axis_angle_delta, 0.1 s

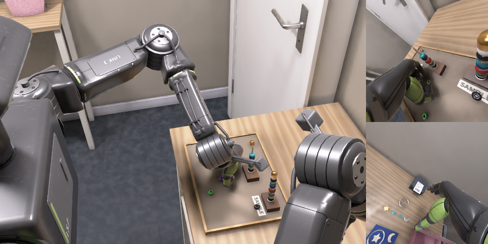R 572 -194 305, 0 0 -100, 100 0 0, 96, tips 15 -12 123, 21 106 124, 4 106 125, -13 107 122, -28 104 102. L 469 185 17, 0 0 -100, -51 -86 0, 15, tips 17 -26 107, 17 -68 108, 6 -43 74, -10 -41 66, -22 -39 60. Base. Camera 271 -485 853, 9 73 -67, 98 -17 -5

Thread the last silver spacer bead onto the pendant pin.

right position: 0.0 0.0 -0.1; rotation: -0.35 0.91 -0.23 0.1
left position: 0.0 0.0 -1.0; rotation: -0.78 0.45 0.44 0.1; gripper: 1.5; thumb: 0.0 0.0 0.0; index: 0.0 0.0 0.0; middle: 0.0 0.0 0.0; ring: 0.0 0.0 0.0; little: 0.0 0.0 0.0
base: 0.0 0.0 0.0
